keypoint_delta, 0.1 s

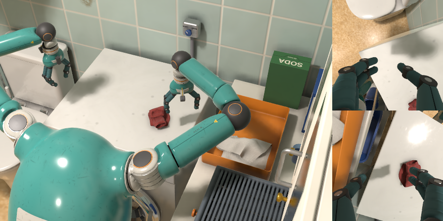R 28 1215 1172, 0 100 0, -100 0 -8, 96, tips 0 -57 146, 12 56 147, -12 56 147. L -471 1176 1312, 0 100 1, 70 -1 72, 43, tips 0 30 146, 12 -30 146, -12 -29 147. Base. Camera 2181, -2 72 69, 100 3 0

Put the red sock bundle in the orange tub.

R451513524504500502495500502t500499500i500500500m500500500 L500500500500500500500500500t500500500i500500500m500500500 B500500500
